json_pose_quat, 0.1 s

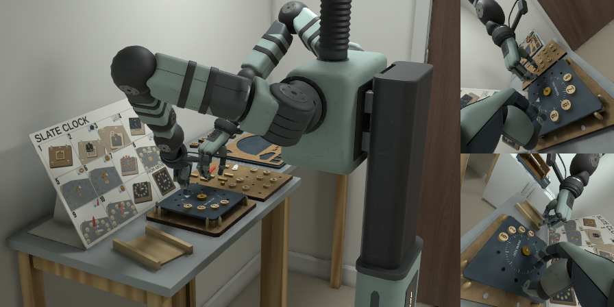R 405 -87 91, -1 0 -100, 35 94 0, 30, tips 13 18 104, 20 60 105, 5 60 105, -8 34 55. L 406 59 94, 1 0 -100, -34 94 0, 0, tips 18 -37 67, 14 -40 105, 5 -36 62, -8 -34 55. Base. Camera -424 1337 741, 45 -83 -34, -88 -48 0
{"right": {"position": [0.405, -0.087, 0.091], "rotation": [0.004, -0.178, -0.984, -0.002], "gripper": 0.030, "thumb": [0.013, 0.018, 0.104], "index": [0.020, 0.060, 0.105], "middle": [0.005, 0.060, 0.105], "ring": [-0.008, 0.034, 0.055]}, "left": {"position": [0.406, 0.059, 0.094], "rotation": [0.005, -0.174, 0.985, 0.000], "gripper": 0.000, "thumb": [0.018, -0.037, 0.067], "index": [0.014, -0.040, 0.105], "middle": [0.005, -0.036, 0.062], "ring": [-0.008, -0.034, 0.055]}, "base": [0.000, 0.000, 0.000]}

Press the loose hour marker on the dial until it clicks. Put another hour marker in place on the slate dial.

{"right": {"position": [0.406, -0.140, 0.090], "rotation": [0.003, -0.094, -0.996, 0.000], "thumb": [0.013, 0.017, 0.104], "middle": [0.005, 0.060, 0.104]}, "left": {"position": [0.406, 0.046, 0.086], "rotation": [0.005, -0.174, 0.985, -0.001], "ring": [-0.008, -0.034, 0.056]}}
